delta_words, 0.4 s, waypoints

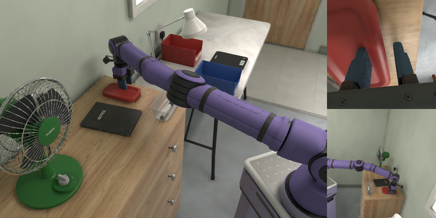R -173 776 1083, 5 100 -3, 42 1 91, 35. Camera 1756, 0 65 76, 100 0 0

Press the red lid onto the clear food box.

R down 2 away 1 tipaway 0 close 35
